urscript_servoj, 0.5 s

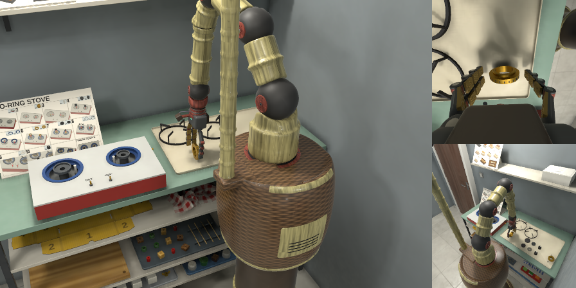R joints -9 34 30 105 22 10 79, 489 95 53, 0 6 -100, -100 2 0, 100. Torso joints 408. Base. Camera -943 639 1079, 76 -34 -55, -40 -92 1
servoj([-0.1639, 0.5987, 0.5281, 1.8396, 0.3781, 0.1700, 1.3780])
rq_move(61)
set_torso([0.408])
set_base([0.000, 0.000, 0.0000])

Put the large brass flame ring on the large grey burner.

servoj([-0.3072, 0.6321, 0.5040, 1.8090, -0.6037, 0.2951, 2.4791])
set_base([0.000, 0.000, 0.0002])
